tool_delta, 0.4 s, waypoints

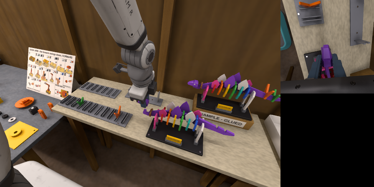R 20 337 388, 11 96 26, 38 -28 88, 21. Base. Camera 471, 0 61 79, 100 -1 0

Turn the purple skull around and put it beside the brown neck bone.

R501493523500501497479 B500500500
